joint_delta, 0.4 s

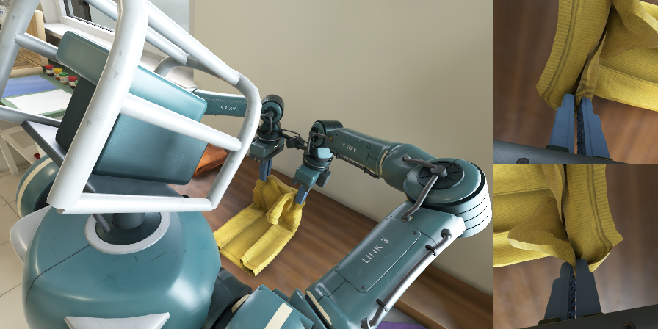R joints 126 19 -122 88 -52 71 143, 482 -67 133, 1 7 -100, 100 2 1, 4. L joints 104 23 -91 85 -76 91 154, 491 61 136, 2 -7 -100, -100 -1 -1, 6. Torso joints 264. Base. Camera -99 -248 614, 70 45 -56, 60 -79 12

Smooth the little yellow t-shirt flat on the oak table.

R459472493416473485459502 L483466486413459475441502
